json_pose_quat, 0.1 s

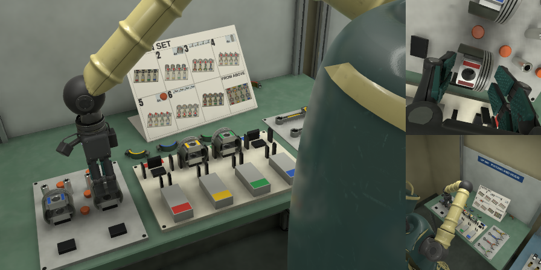R 692 195 76, 1 0 -100, 98 -20 1, 62. Base. Camera -108 410 675, 72 -46 -52, -56 -82 -5
{"arm": {"position": [0.692, 0.195, 0.076], "rotation": [0.002, 0.774, 0.633, 0.004], "gripper": 0.062}, "base": [0.000, 0.000, 0.000]}

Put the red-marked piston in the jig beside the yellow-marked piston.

{"arm": {"gripper": 0.022}}
